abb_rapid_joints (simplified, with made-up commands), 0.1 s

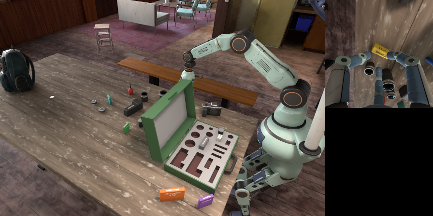R joints 24 45 72 4 55 -81, 549 -250 122, 0 0 -100, 57 82 0, 42, tips 0 -29 147, 25 15 147, -25 14 147. Torso joints 275. Base. Camera 419 1040 921, 18 -78 -60, -97 -24 1
MoveAbsJ [23.9,45.1,72.2,4.1,55.4,-81.3], v10, fine, tool0;
g_MoveTo 41.7;
Set_thumb [0.0,-29.1,146.5];
Set_index [24.6,14.5,147.0];
Set_middle [-25.1,14.3,147.0];
Set_torso [274.7];
Set_base [0.0,0.0,0.0];

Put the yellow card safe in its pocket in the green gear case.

MoveAbsJ [24.4,48.5,70.4,4.3,53.7,-83.0], v200, fine, tool0;
Set_index [24.6,14.6,146.9];
Set_middle [-25.2,14.3,147.0];
Set_base [-0.2,0.2,0.0];
